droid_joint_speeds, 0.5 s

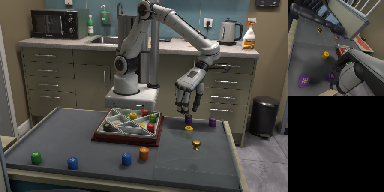R joints -59 20 99 -64 88 91, 454 386 855, 0 -1 -100, 74 -67 1, 42, tips 21 35 177, 33 98 178, 9 98 178, -14 57 94, -31 55 85. Torso joints 373. Base. Camera 1637 336 1363, -93 -13 -36, -15 99 2

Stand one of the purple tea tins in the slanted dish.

[0.00, 0.03, 0.02, 0.01, -0.05, 0.05, 0.69, 0.000, 0.000, 0.000, 0.000, 0.000, 0.000, 0.000, 0.000, 0.000, 0.000, 0.000, 0.000, 0.000, 0.000, 0.000, 0.000, 0.000, 0.000, 0.000]
